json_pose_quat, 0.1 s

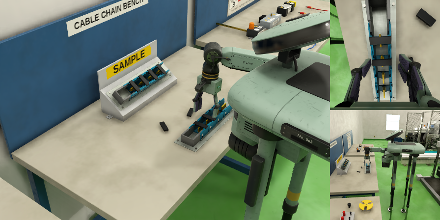R 526 -131 75, -1 7 -100, 99 13 0, 70. Base. Camera -277 866 930, 60 -57 -56, -69 -72 0
{"arm": {"position": [0.526, -0.131, 0.075], "rotation": [0.030, -0.661, -0.750, -0.024], "gripper": 0.070}, "base": [0.000, 0.000, 0.000]}

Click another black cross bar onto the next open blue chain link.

{"arm": {"position": [0.544, -0.106, 0.081], "rotation": [0.091, -0.698, -0.704, -0.092], "gripper": 0.073}}
